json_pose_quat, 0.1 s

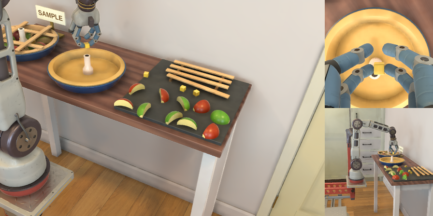R 750 39 134, 17 25 -95, 84 -54 1, 12, tips 19 -15 145, 18 13 145, -18 16 146, -18 -16 146. Base. Camera -177 -669 683, 75 30 -60, 42 -91 7
{"arm": {"position": [0.750, 0.039, 0.134], "rotation": [0.069, -0.868, -0.472, -0.136], "gripper": 0.012, "thumb": [0.019, -0.015, 0.145], "index": [0.018, 0.013, 0.145], "middle": [-0.018, 0.016, 0.146], "ring": [-0.018, -0.016, 0.146]}, "base": [0.000, 0.000, 0.000]}

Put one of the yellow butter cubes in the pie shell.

{"arm": {"position": [0.748, 0.052, 0.106], "rotation": [0.072, -0.868, -0.472, -0.137], "middle": [-0.018, 0.014, 0.145], "ring": [-0.018, -0.014, 0.145]}}
